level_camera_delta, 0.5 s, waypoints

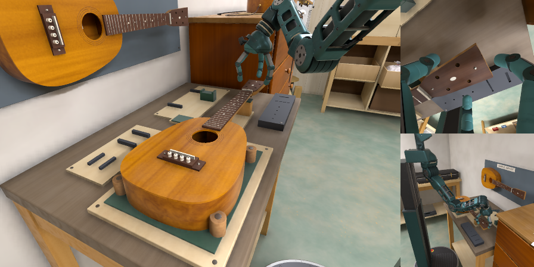R 202 244 847, -1 100 -1, 100 1 4, 93, tips 0 -55 152, 47 27 152, -48 28 152. Base. Camera 343, -1 50 87, 100 2 0

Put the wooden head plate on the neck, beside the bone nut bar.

R479467490500530499501t500500500i500500500m500500500 B500500500
